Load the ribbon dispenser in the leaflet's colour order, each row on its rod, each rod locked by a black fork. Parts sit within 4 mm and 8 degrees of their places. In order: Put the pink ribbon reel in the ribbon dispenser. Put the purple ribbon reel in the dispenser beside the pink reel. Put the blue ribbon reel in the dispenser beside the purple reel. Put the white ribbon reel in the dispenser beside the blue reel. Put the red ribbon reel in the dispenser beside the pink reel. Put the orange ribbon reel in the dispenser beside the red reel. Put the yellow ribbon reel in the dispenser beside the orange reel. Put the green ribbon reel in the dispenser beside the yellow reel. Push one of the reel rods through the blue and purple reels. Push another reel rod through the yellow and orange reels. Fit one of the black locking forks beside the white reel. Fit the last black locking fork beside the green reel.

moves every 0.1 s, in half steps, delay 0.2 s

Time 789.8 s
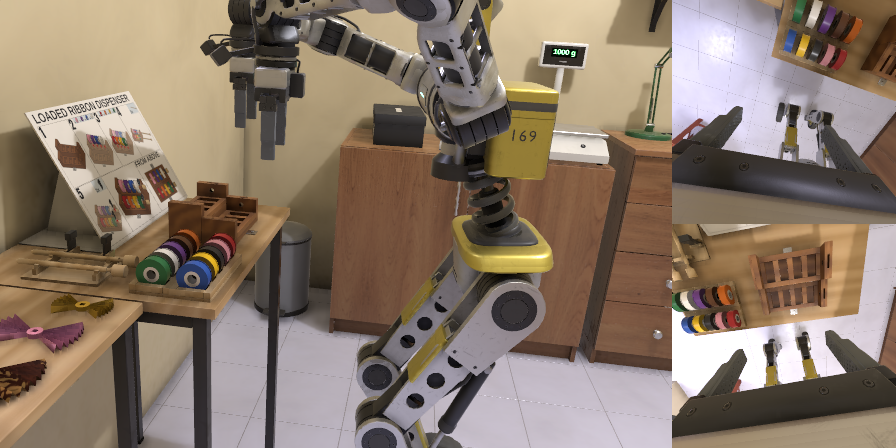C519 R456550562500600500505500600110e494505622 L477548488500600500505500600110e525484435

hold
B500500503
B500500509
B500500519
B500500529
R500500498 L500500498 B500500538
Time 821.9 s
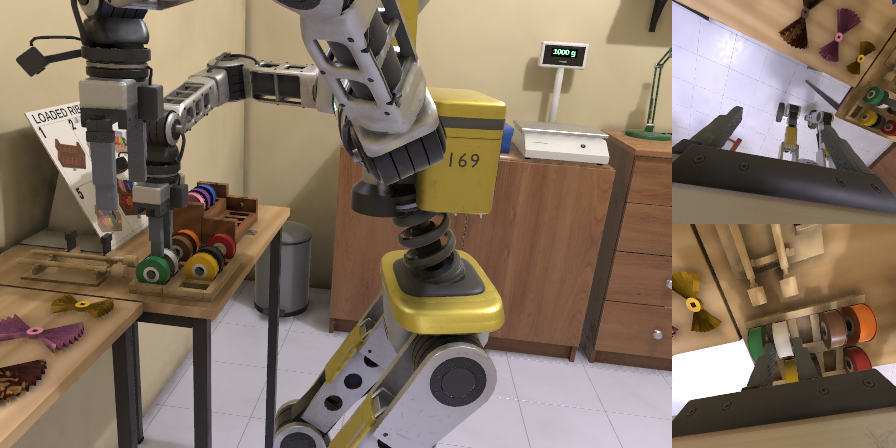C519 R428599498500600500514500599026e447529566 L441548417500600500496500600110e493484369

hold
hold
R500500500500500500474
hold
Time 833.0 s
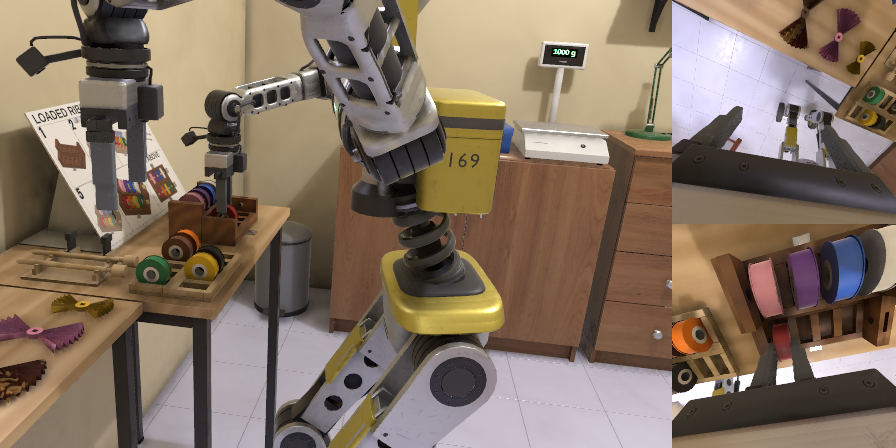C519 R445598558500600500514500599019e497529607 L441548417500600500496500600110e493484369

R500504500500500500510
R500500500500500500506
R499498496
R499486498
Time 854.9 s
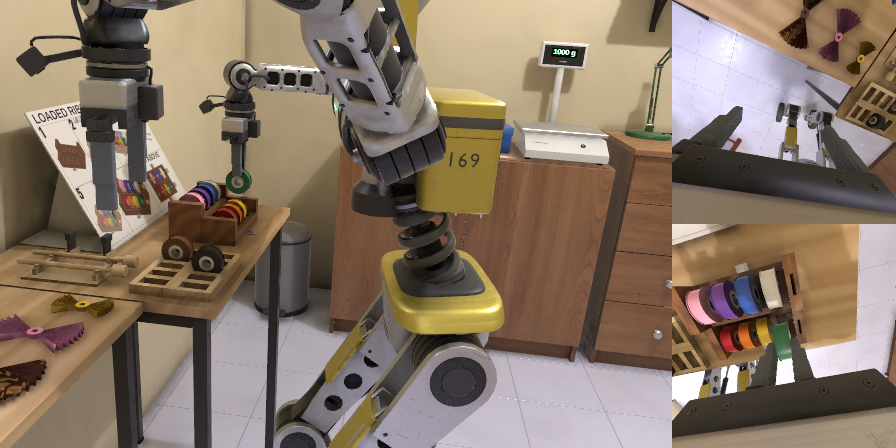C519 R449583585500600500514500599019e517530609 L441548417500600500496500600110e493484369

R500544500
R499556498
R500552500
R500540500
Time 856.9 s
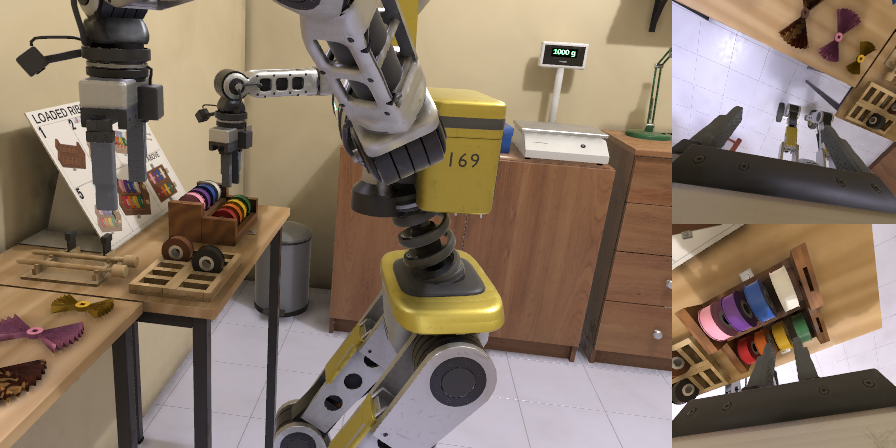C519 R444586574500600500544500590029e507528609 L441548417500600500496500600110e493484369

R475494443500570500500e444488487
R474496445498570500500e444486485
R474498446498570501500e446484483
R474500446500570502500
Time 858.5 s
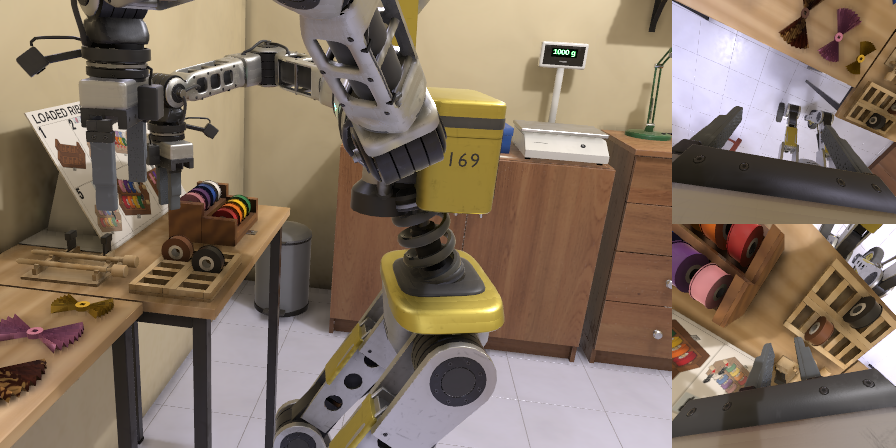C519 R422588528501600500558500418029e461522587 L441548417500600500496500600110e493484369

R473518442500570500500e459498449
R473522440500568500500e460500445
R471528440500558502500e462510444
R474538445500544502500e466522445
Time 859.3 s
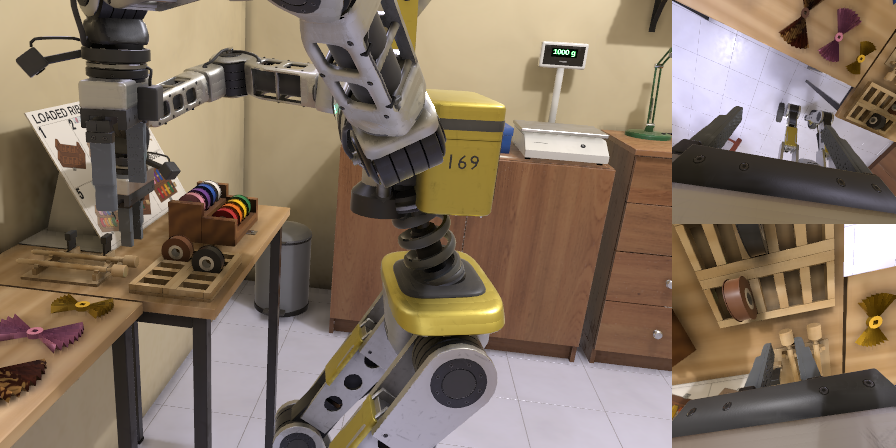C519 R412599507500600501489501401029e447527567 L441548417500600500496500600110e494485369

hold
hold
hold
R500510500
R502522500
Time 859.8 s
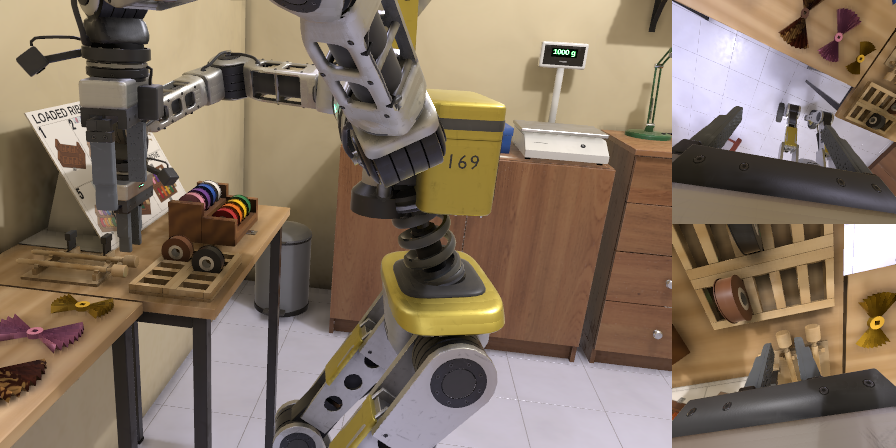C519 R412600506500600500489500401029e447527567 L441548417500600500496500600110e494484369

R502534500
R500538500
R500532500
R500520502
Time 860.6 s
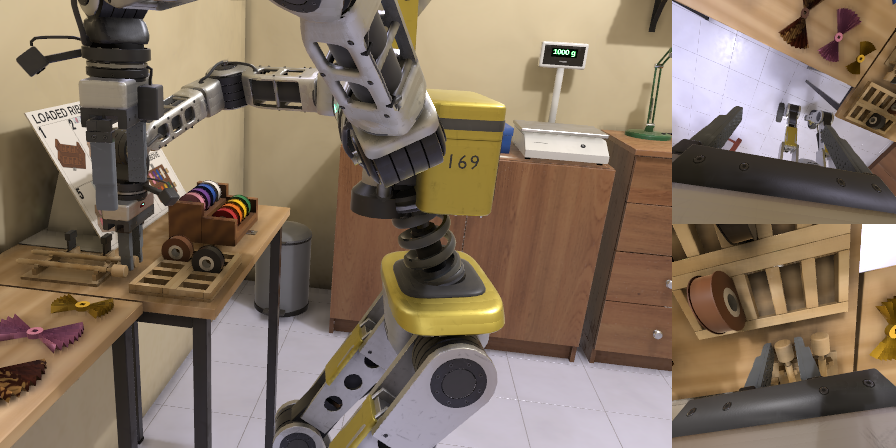C519 R412609506500600500489500401029e447532566 L441548417500600500496500600110e494484369

hold
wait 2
R500498500
R500484500
R501466502
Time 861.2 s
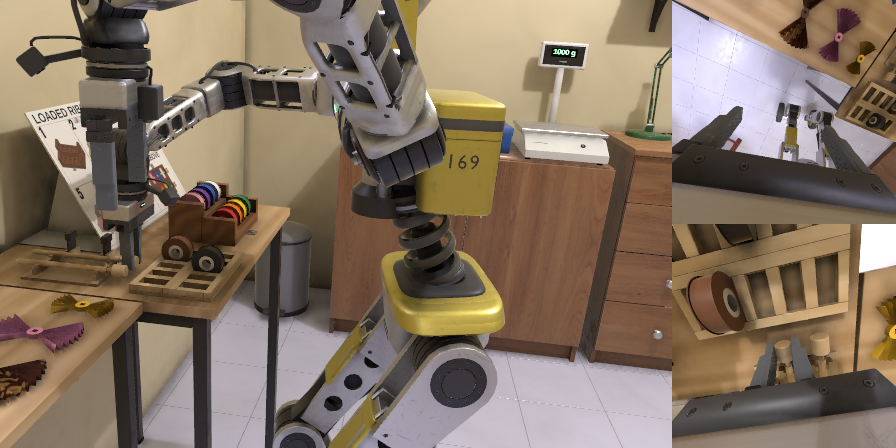C519 R412609506500600500489500401020e447532566 L441548417500600500496500600110e494484369

R508440510500498500500
R519420523500494500500
R534424545500486500500
R548440567500476498500
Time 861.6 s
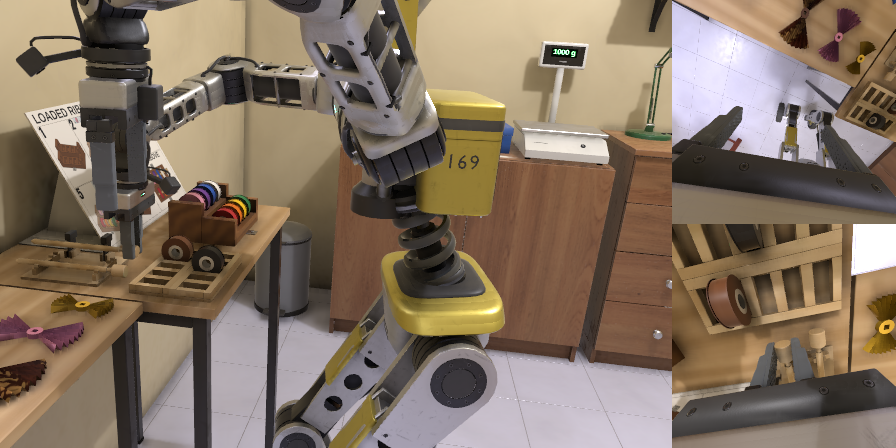C519 R413599508500600500491500400020e449526570 L441548417500600500496500600110e494484369

R550458584500470498500
R548470592500468498500e571482581
R547482597500468498500
R542488600500466498500
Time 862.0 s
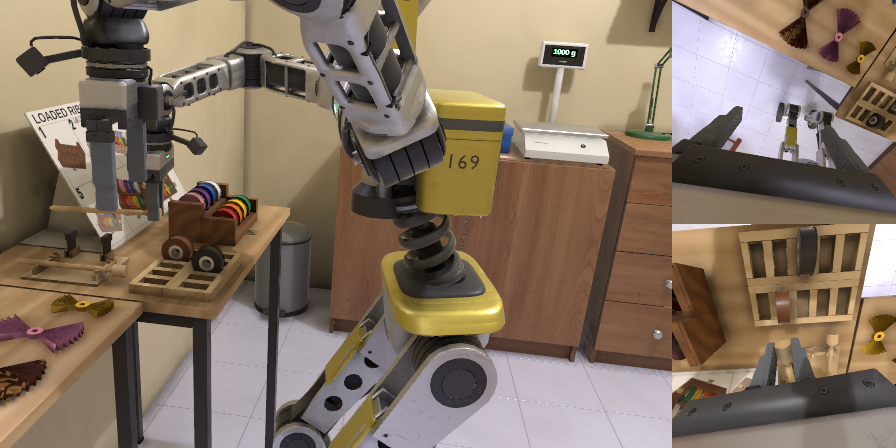C519 R423588523500600500509500400020e461521587 L441548417500600500496500600110e494484369

R537494605500464500500
R532496606500464500500
R528498605502466500500
R526500607502464499500
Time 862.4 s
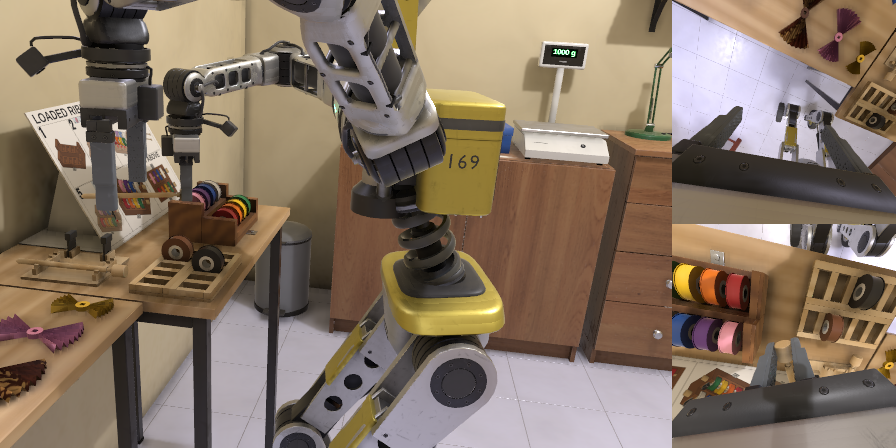C519 R432585545500600499534500406020e481523601 L441548417500600500496500600110e494484369

R522500608500462498500
R519500609500462500500
R515500608502464500500
R513500608502464500500
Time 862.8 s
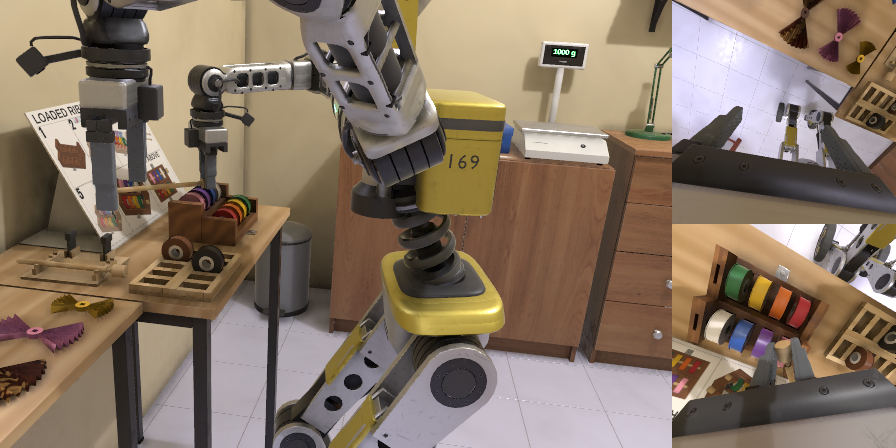C519 R437585568500600499557499418020e500527608 L441548417500600500496500600110e494484369

R511500608500462500500
R509500609500462500500
R505500610502464500500
R503500610502464500500
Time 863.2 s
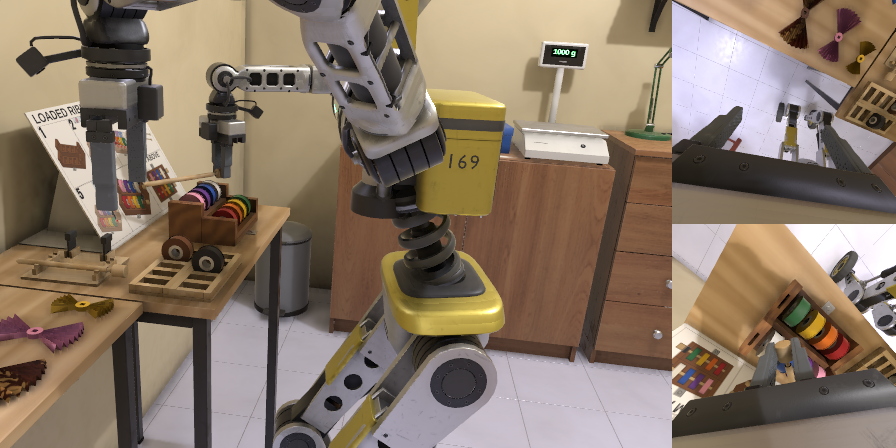C519 R440585591500600499577500437020e511529609 L441548417500600500496500600110e494484369

R501498609502464500500
R501498609502464499500
R497496608502466500500
R495498608502468500500
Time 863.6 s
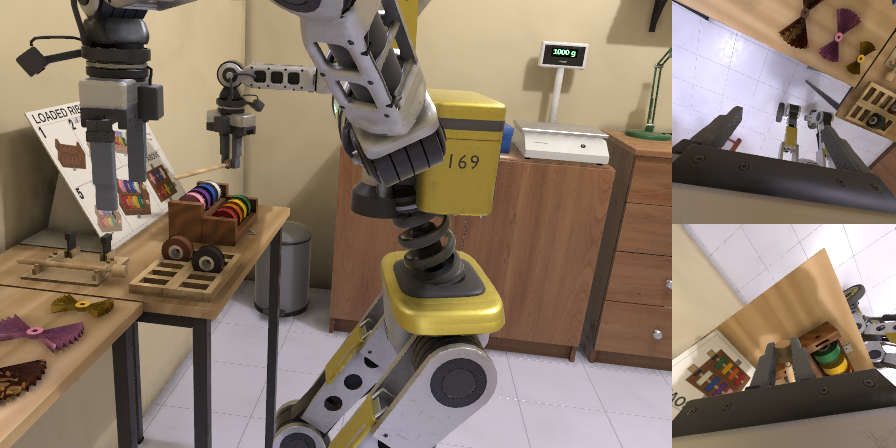C519 R441585615500600500591500459020e512529609 L441548417500600500496500600110e494484369

R493502609502470500500
R492512603500472500500e446490493
R493540574502482500500e450492492
R495564546502492500500e465500494
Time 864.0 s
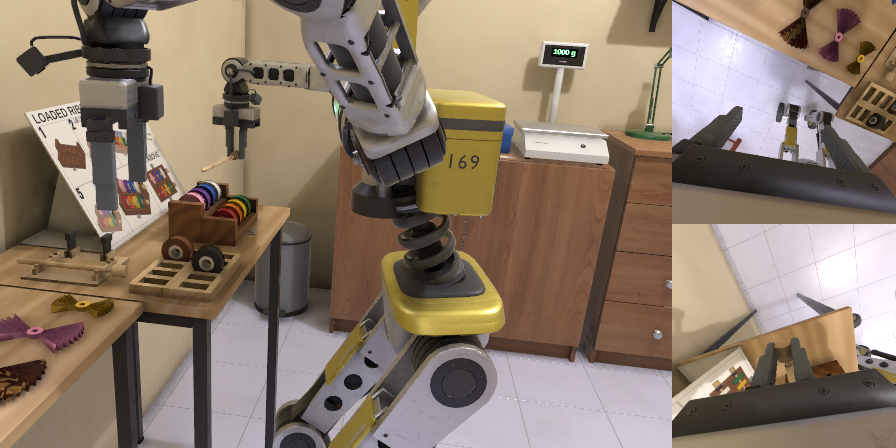C519 R440585638500600499598500481020e504528608 L441548417500600500496500600110e493484369

R497560522e479506495
R499540506e490506498
R499520498e498502500
Re500500500
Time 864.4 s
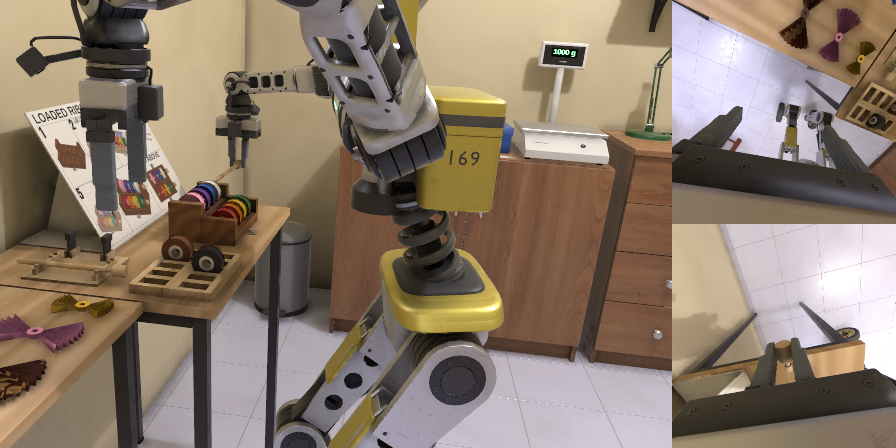C519 R439596647500600500599500486020e498529607 L441548417500600500496500600110e493484369

hold
hold
hold
hold
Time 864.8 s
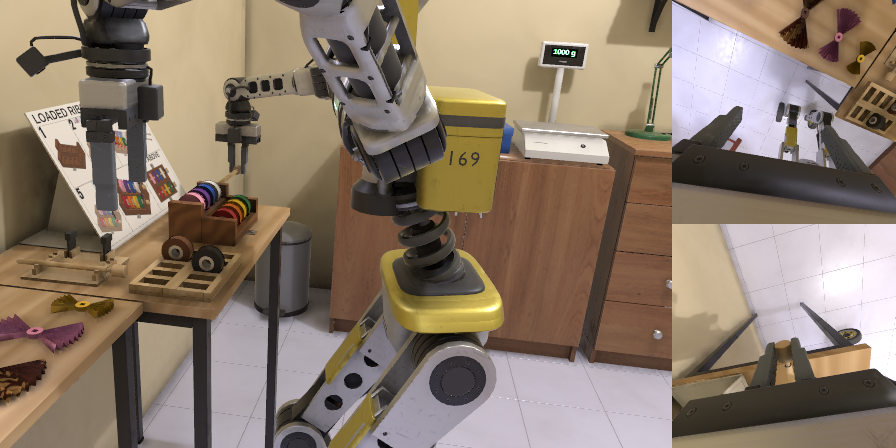C519 R439597647500600500599500486020e498529607 L441548417500600500496500600110e493484369

R498500491
R498500483502498500500
R497500477
R498500475500500500500
R495500468
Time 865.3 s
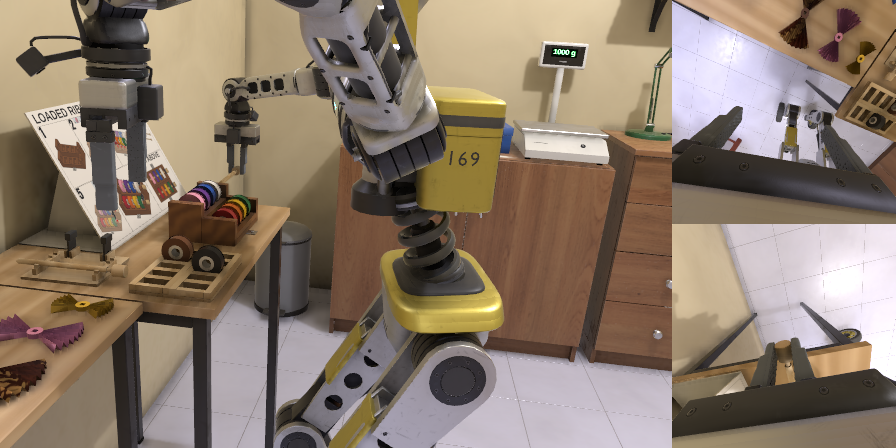C519 R439598644500600501599500487020e500529608 L441548417500600500496500600110e493484369

R495500460
R493500443
R490500428
R490500422
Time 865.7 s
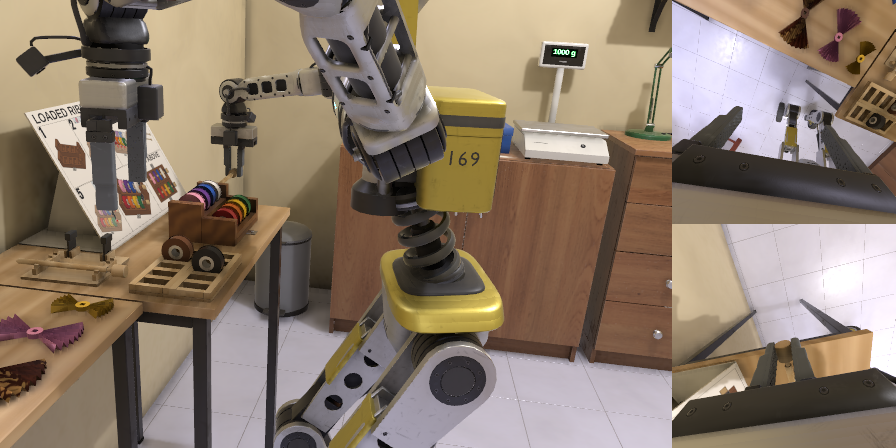C519 R438598635500600501599500487020e504528608 L441548417500600500496500600110e493484369

R490500422
R489502423
R489502423
R489500425
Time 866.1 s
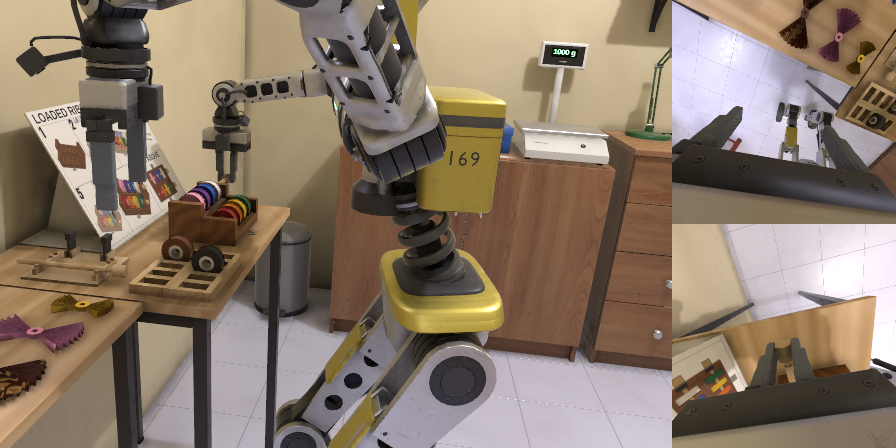C519 R435598618500600501599500487020e506528609 L441548417500600500496500600110e493484369

R491500432
R494500449
R496500466
R498500475
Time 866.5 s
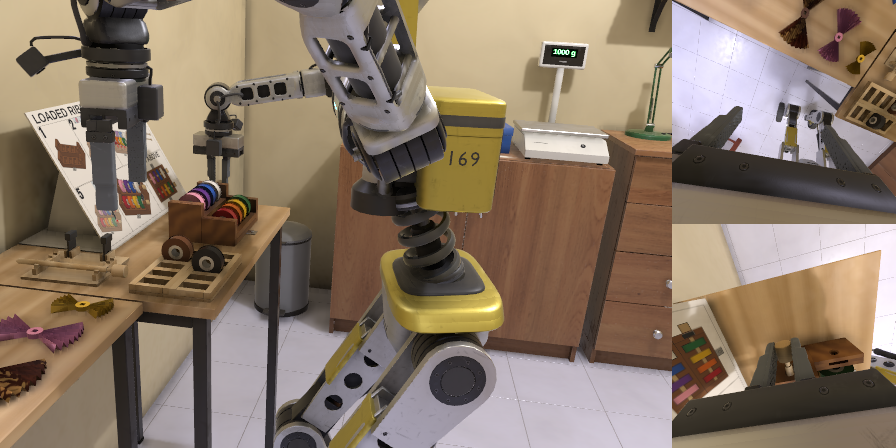C519 R433598604500600501599500487020e504528608 L441548417500600500496500600110e493484369

R498500481
R498500489
R499500496
R499500496
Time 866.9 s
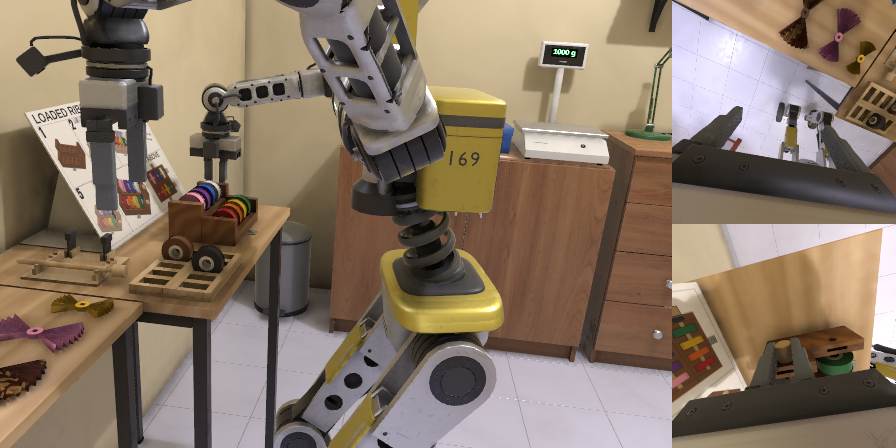C519 R433598600500600501599500487020e503529608 L441548417500600500496500600110e493484369

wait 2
R499500494500500500510
R499500494500500500509
R499500498
hold
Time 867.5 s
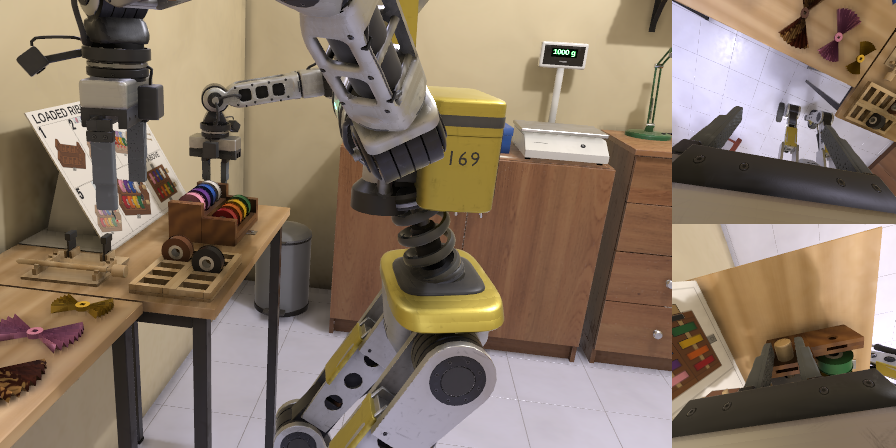C519 R433598600500600501599500487030e503529608 L441548417500600500496500600110e493484369

R500492500
R500478500
R497454493
R496432481
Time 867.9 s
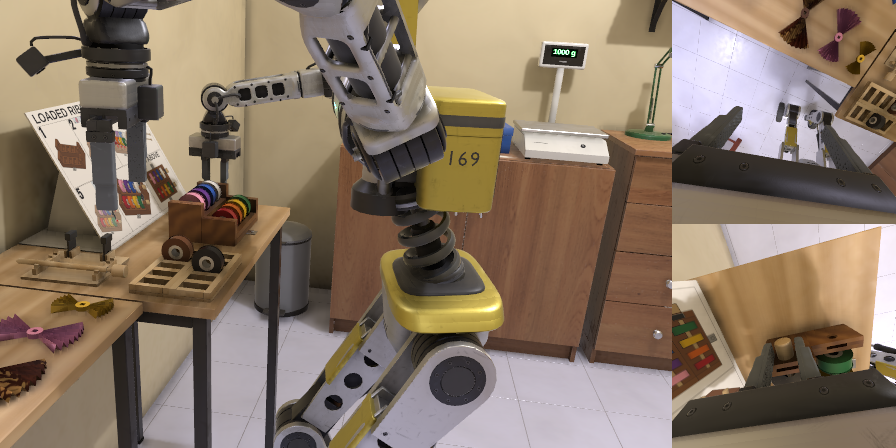C519 R433596600500600501599500487029e503528608 L441548417500600500496500600110e493484369

R490430456498508500500
R486448431500522500500
R483478418500532500500
R483498416500536500500
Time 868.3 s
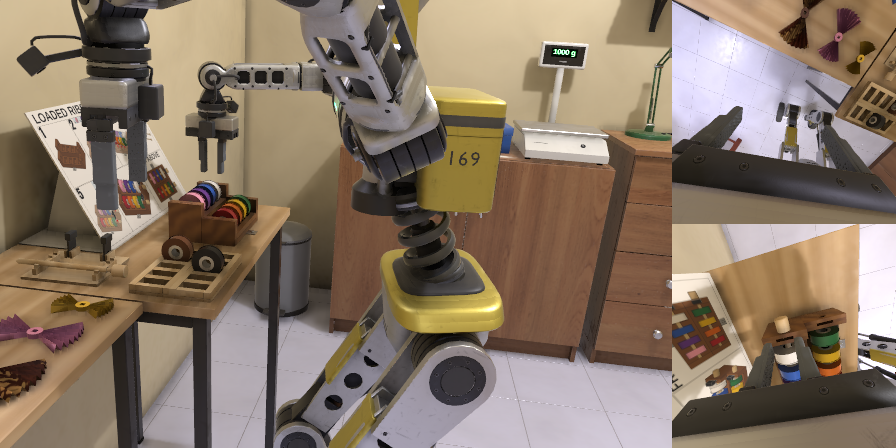C519 R431583591500600500598500479029e501527608 L441548417500600500496500600110e493484369

R483506418500536500500
R484510420500536500500
R484510422500536500500
R485510424500538500500e451494482 Le500500500
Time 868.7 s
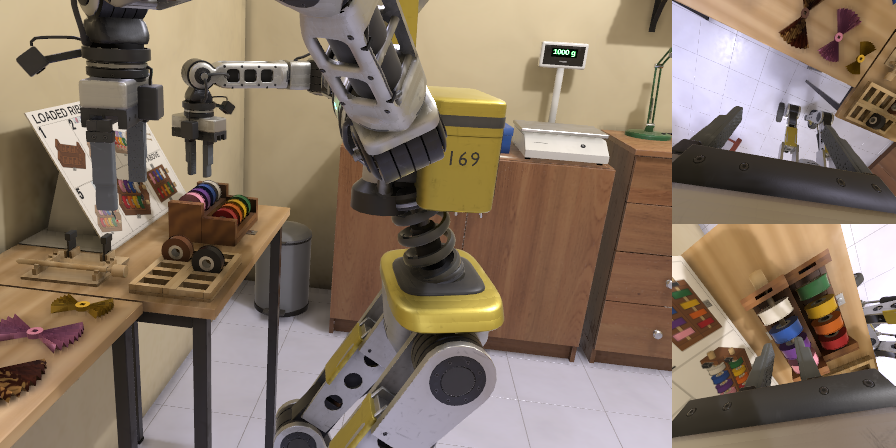C519 R427584573500600501589500454029e492527606 L441548417500600500496500600110e493484369

R485510426500538500500
R484508428500536500500
R484510428498536500500
R484508428498536501500
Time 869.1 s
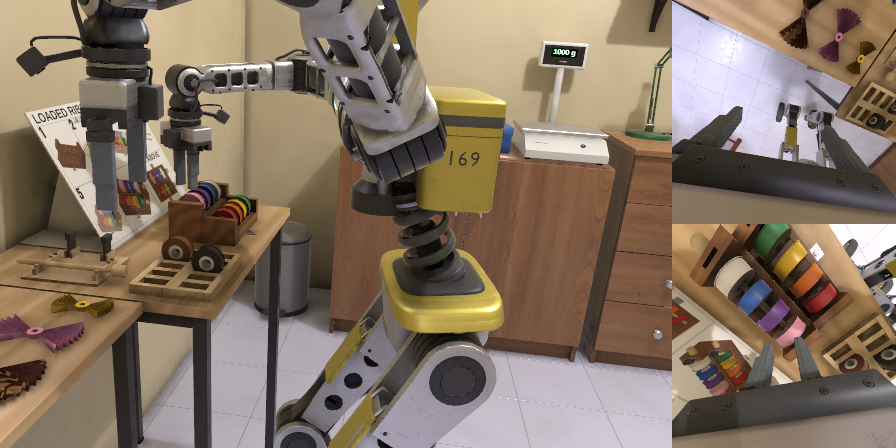C519 R424586557500600501573500432029e481527601 L441548417500600500496500600110e493484369

R486508429500536502500
R486508429500538500500
R484508428500538500500
R485508426500536500500e448500459
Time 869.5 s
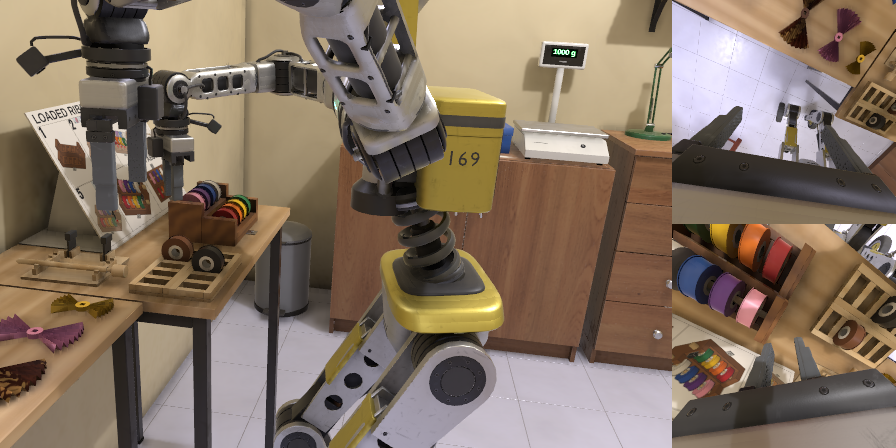C519 R421588542500600501552500415029e470527594 L441548417500600500496500600110e493484369

R485508426500536500500e451498457
R485508426500536500500e452500452
R483510424500536502500e455504448
R484512422500536502500e456506444
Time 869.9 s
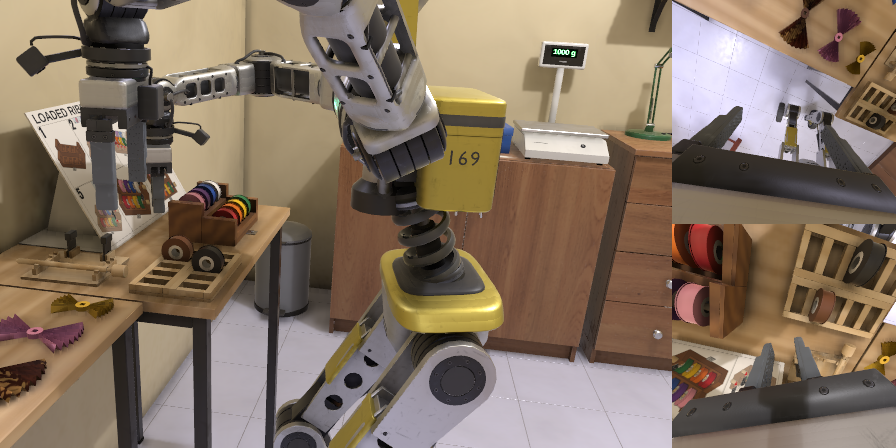C519 R418589526501600501527501404029e459527584 L441548417500600500496500600110e493484369

R485514418500536500500e455506438
R483516416500536500500
R481522415500532502500
R482530420498522501500
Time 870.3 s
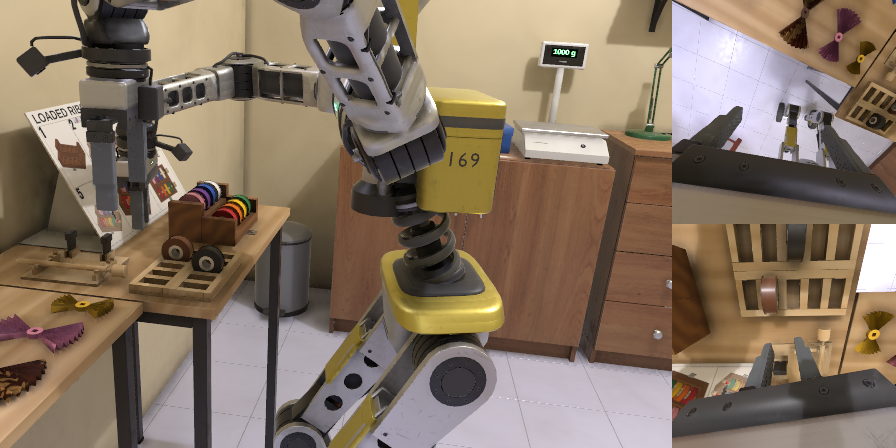C519 R414592509500600501501501400029e449529570 L441549417500600500496500600110e493484369

R488534438498512500500
R494530464
R497520485
R499510498500500502500
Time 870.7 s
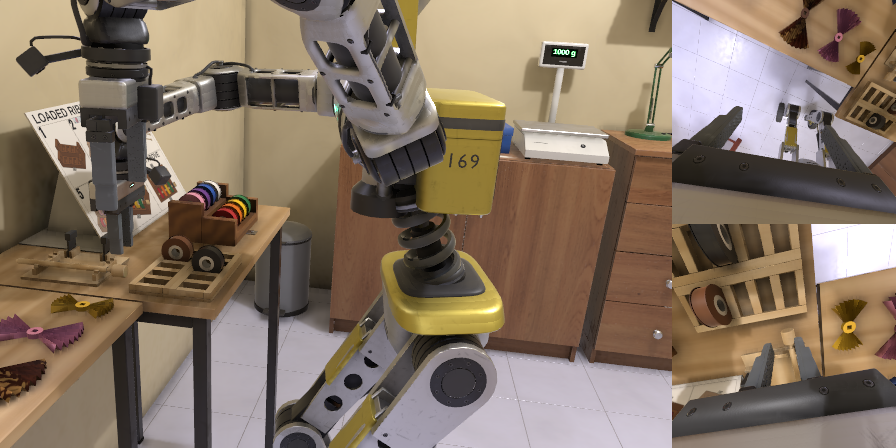C519 R411599495501600500490500401029e444533558 L441548417500600500496500600110e493484369

hold
hold
R500500500
hold
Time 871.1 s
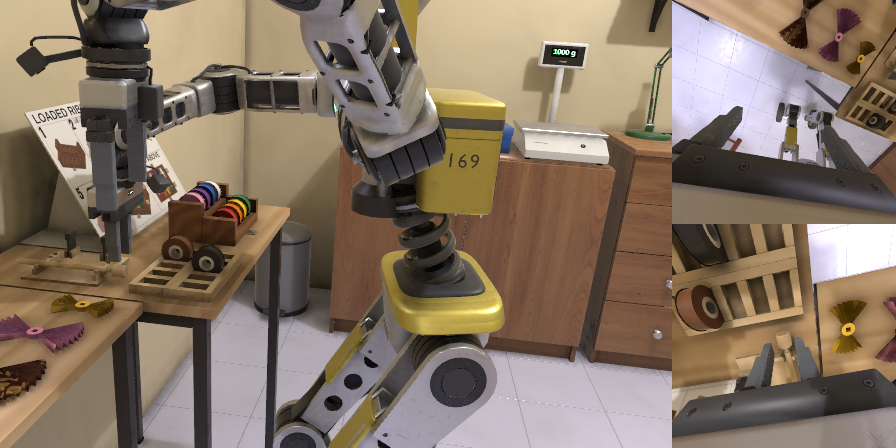C519 R411600495500600500490500401029e444534558 L441548417500600500496500600110e493484369

hold
R500510500
R500522500
R500534500
R500538502
R500532502
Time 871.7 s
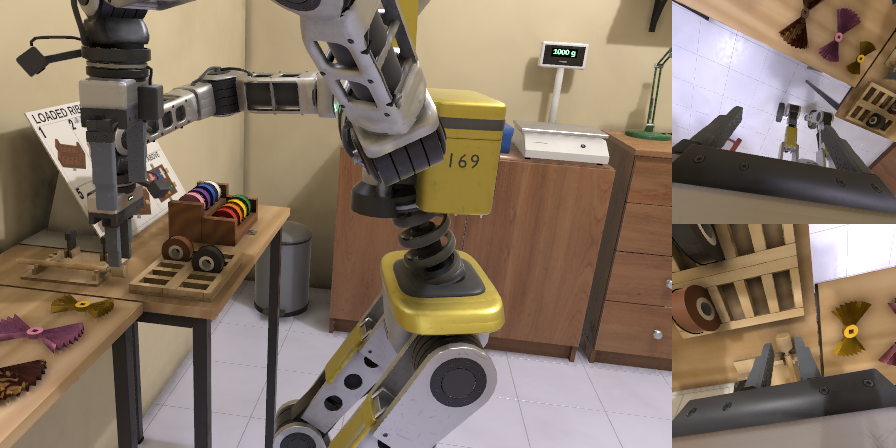C519 R411604495500600500490500401029e444536558 L441548417500600500496500600110e493484369

R500518500
R500508498
hold
hold
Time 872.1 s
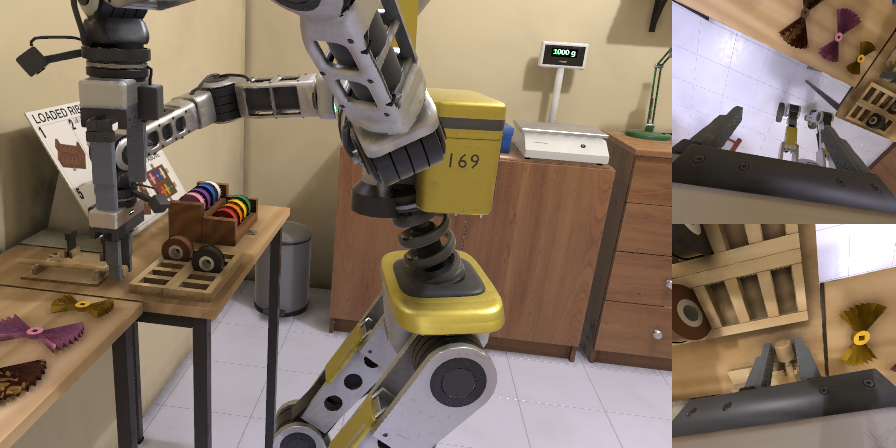C519 R411609495500600500490500401029e444538557 L441548417500600500496500600110e493484369

R500500500500500500471
hold
hold
hold
R500496500
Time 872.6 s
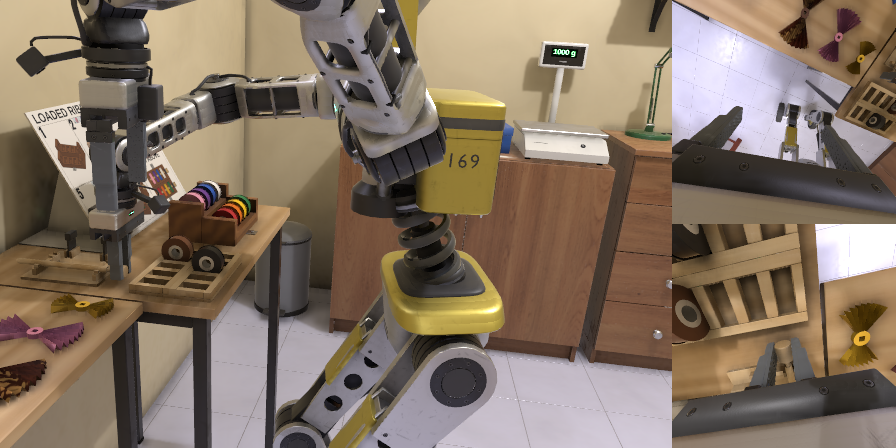C519 R411609495500600500490500401020e444538557 L441548417500600500496500600110e493484369

R500484500
R501468504
R511448523
R522436546500496500500
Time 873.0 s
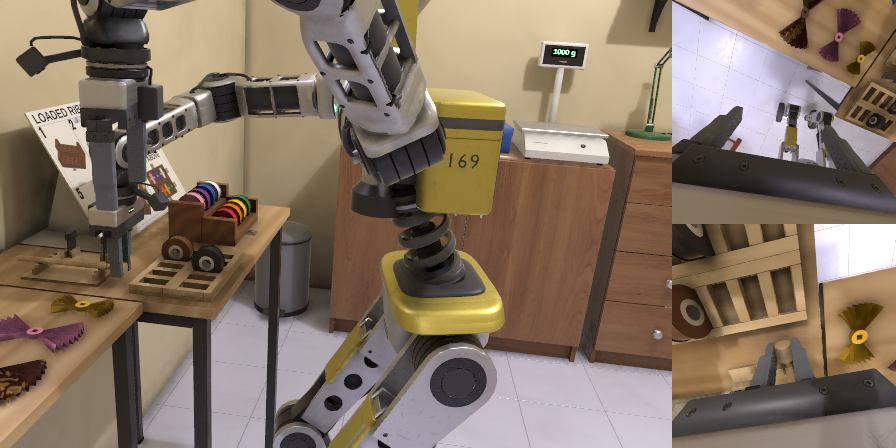C519 R411606495500600500490500401020e444536558 L441548417500600500496500600110e493484369

R533442569500486500500
R541458586500478498500
R543468597500474498500
R542474598500472498500e562478587
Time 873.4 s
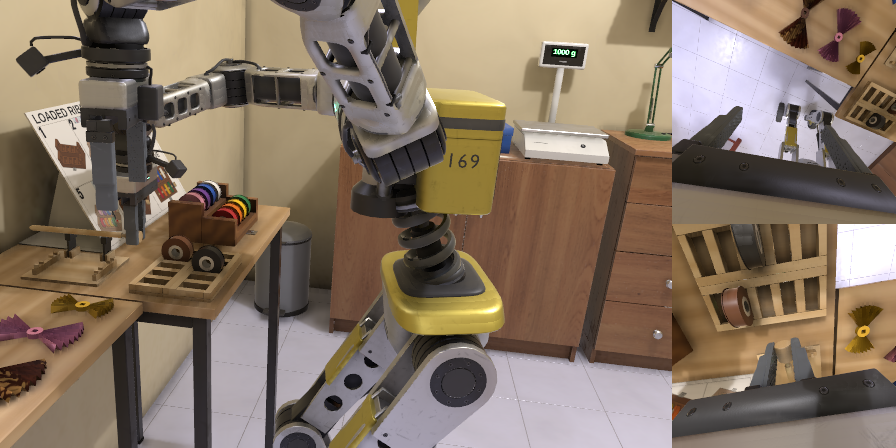C519 R418594509499600500499500400020e450530573 L441548417500600500496500600110e493484369

R540478600500470498500
R539482602500468498500
R538484601500468498500
R538482601502468500500
